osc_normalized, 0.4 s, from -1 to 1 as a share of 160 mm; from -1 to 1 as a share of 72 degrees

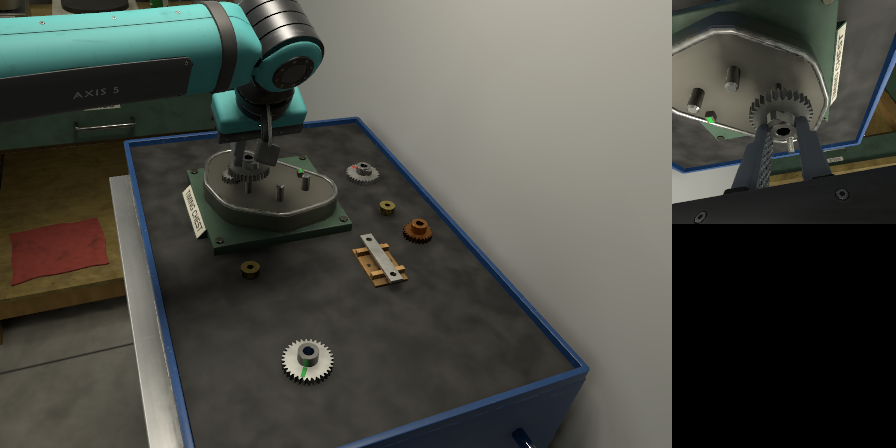R 608 84 1069, 10 46 -88, -98 21 0, 23. Camera 271 -518 1467, 52 61 -60, 80 -60 8

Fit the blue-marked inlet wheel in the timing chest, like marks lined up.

[-0.001, -0.001, -0.060, 0.000, 0.000, 0.000, 1.00]
